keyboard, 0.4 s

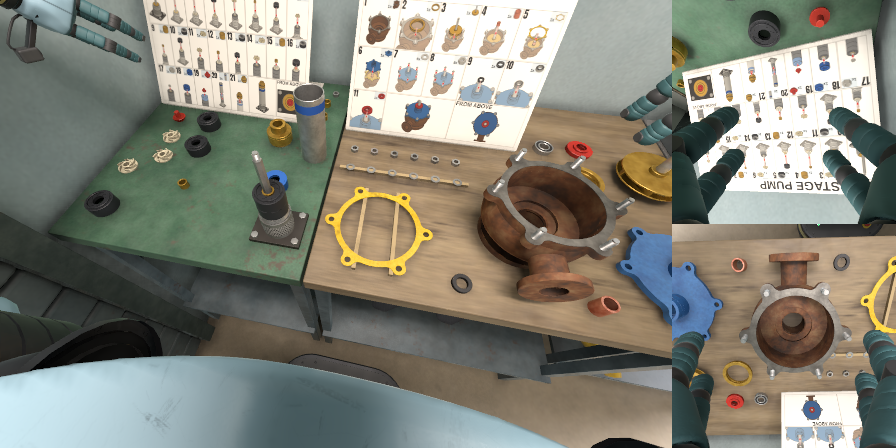R 365 169 211, 0 100 0, -98 0 21, 112, tips 19 -66 131, 19 66 131, -19 66 131, -19 -66 131. L -399 244 550, 35 74 57, -86 2 51, 64, tips 19 40 131, 19 -40 131, -19 -40 131, -19 40 131. Base. Camera 1289, 0 85 53, 100 0 0

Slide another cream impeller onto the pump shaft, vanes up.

L> a5 f96 w4 q1
